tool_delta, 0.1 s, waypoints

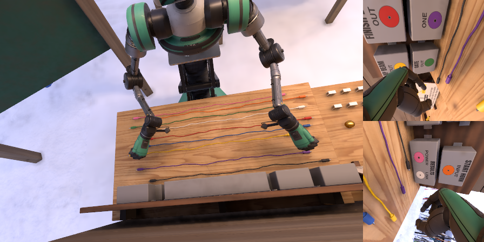R -411 914 196, -79 61 -5, 7 0 -100, 9, tips 16 29 124, 16 62 124, 6 43 74, -10 40 65, -21 39 59. L 417 919 216, 78 63 5, -7 1 100, 13, tips 16 -26 124, 16 -65 125, 6 -43 74, -10 -40 66, -21 -39 59. Base. Camera 1021, -17 92 36, 98 18 0

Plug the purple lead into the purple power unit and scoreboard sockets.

R504517502499500499495t500502499i500500500m499500500r500500500l500500500 L506490505500501500492t500490498i501508498m500500500r500501500l500500500 B500500500
